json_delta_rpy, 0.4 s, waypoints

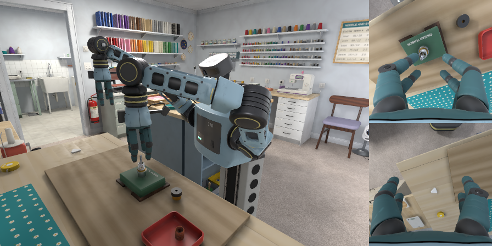R 522 -206 209, 0 0 -100, 0 100 0, 112, tips 19 -66 131, 19 66 131, -19 66 131, -19 -66 131. L 489 204 130, 0 0 -100, 10 99 0, 42, tips 18 29 131, 19 -29 131, -19 -28 131, -19 28 131. Base. Camera 618 721 384, -44 -84 -31, -89 46 1

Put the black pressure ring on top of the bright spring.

{"right": {"position": {"x": -0.6, "y": 2.1, "z": 0.6}, "rotation": {"roll": -0.1, "pitch": -0.1, "yaw": 0.0}}, "left": {"position": {"x": -49.2, "y": 83.4, "z": -42.6}, "rotation": {"roll": -0.4, "pitch": 0.3, "yaw": 1.0}, "thumb": {"thumb_x": 0.0, "thumb_y": 0.8, "thumb_z": -0.1}, "index": {"index_x": 0.0, "index_y": -0.5, "index_z": -0.1}, "middle": {"middle_x": 0.0, "middle_y": -1.4, "middle_z": -0.1}, "ring": {"ring_x": 0.0, "ring_y": 0.5, "ring_z": 0.2}}}
